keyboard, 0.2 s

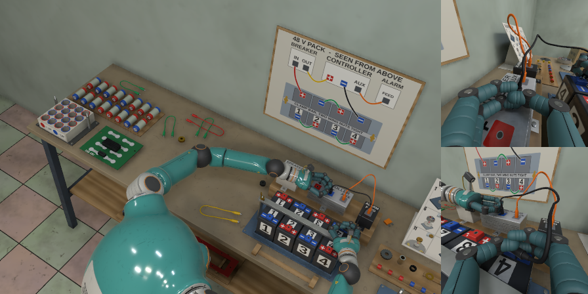R 528 1450 1000, 15 18 97, 99 -8 -13, 0, tips 0 -2 122, 12 -1 125, -12 8 132. L 508 1459 1161, 95 21 -25, -25 0 -97, 0, tips 0 -2 123, 12 -4 130, -12 3 125. Base. Camera 1603, 4 73 68, 100 -5 0

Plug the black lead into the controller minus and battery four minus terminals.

R> r8 thumb 0 1 -1 index 0 -1 1 middle 0 -2 -1 L> r7 thumb 0 -2 -1 index 0 1 -1 middle 0 1 -1
